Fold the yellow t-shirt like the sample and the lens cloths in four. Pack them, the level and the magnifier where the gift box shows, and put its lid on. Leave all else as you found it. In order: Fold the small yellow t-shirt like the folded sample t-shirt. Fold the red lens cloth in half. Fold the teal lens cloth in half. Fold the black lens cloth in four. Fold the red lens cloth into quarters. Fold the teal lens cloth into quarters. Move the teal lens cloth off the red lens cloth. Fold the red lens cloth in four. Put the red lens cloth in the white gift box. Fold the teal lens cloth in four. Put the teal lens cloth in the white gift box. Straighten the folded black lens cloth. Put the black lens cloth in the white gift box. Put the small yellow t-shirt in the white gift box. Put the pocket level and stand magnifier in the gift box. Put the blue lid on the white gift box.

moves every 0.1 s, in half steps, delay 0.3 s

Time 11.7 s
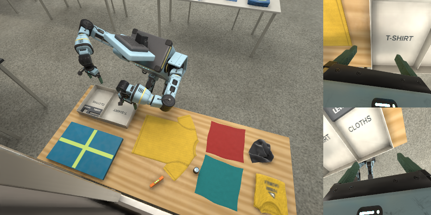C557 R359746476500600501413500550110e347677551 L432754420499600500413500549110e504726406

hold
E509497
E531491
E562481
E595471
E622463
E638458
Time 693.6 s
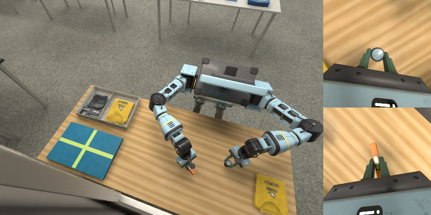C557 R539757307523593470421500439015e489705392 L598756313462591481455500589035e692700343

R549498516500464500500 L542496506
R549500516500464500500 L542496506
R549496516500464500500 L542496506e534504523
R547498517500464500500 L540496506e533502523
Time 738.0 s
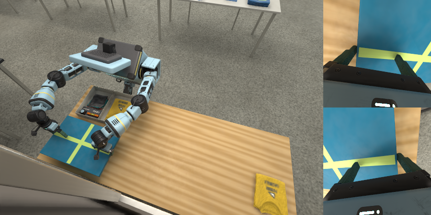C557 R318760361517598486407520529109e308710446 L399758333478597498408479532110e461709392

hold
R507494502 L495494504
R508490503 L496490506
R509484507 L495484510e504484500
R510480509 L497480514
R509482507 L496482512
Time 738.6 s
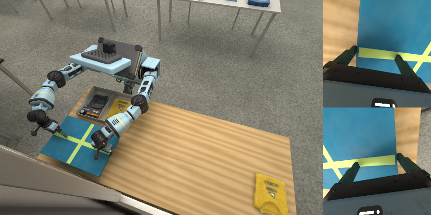C557 R318760361517598486407520529108e308710446 L399758333478597498408479532110e462709392

R508486505 L497488508
L495492504
R506496500
hold
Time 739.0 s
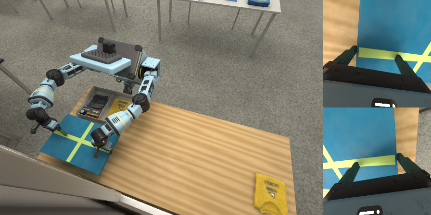C557 R319756363517598485407520529109e306707448 L399755335478597498408479532110e464706392

hold
B496500500
B484500500
L494496507 B469500500
B456500500
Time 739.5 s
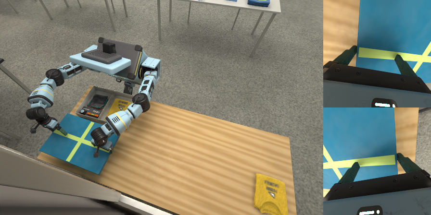C557 R319756363517598486407520529108e306707448 L400754335478597498408479532110e464706392

B448500500
B446500500
B451500500
B461500500
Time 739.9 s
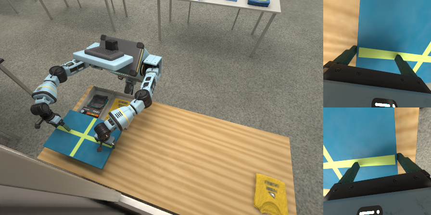C557 R323756374517598486407520529109e310707459 L403754346478597499408479532110e468706404

B475500500
hold
hold
B500500500
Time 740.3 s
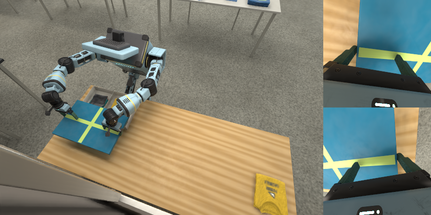C557 R330755395517598485407520529109e317707480 L410753367478597498408479532110e475706424

hold
hold
hold
hold
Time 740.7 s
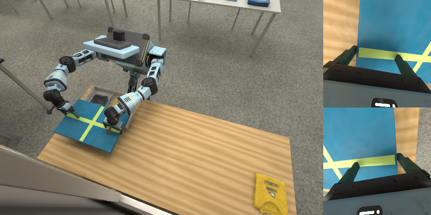C557 R330756396517598486407520529108e318707482 L411755368478597499408479532110e476706426

hold
hold
R509496507 L496498512
R512498515 L498498518
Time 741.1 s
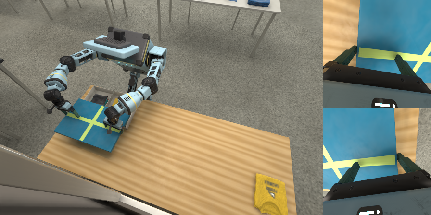C557 R331756397517598486407520529108e318707483 L411754369478597498408479532110e476706427

R515498522 L502498527
R515498528499498496500 L503498535
R517496532 L504498539501500502500
R517496532 L504496539
